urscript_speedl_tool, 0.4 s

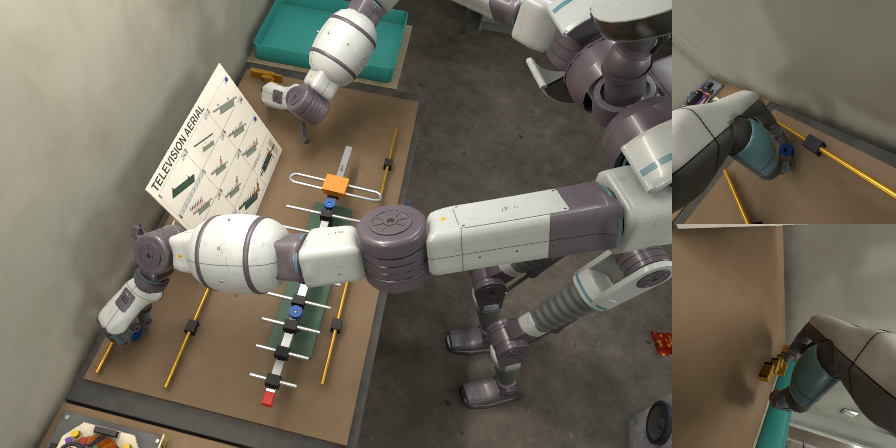R -98 1066 1265, 21 53 82, -97 -1 25, 35, tips 22 19 153, 22 96 154, 9 54 93. L -384 1090 502, -1 100 0, 68 0 73, 10, tips 22 -36 153, 24 -78 155, 9 -56 78. Base. Camera 1119, 4 80 59, 100 -5 0

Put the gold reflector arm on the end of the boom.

speedl(in_tool([0.048, 0.000, 0.043, 0.00, 0.00, 0.00]), a=5) # right
rq_move(196) # right
set_thumb([0.000, 0.014, 0.000]) # right
set_index([0.000, -0.014, 0.000]) # right
set_middle([0.000, 0.000, 0.000]) # right
speedl(in_tool([0.000, 0.000, 0.000, 0.00, 0.00, 0.00]), a=5) # left
rq_move(255) # left
set_thumb([0.000, 0.000, 0.000]) # left
set_index([0.000, 0.000, 0.000]) # left
set_middle([0.000, 0.000, 0.000]) # left
set_base([0.000, 0.000, 0.000])
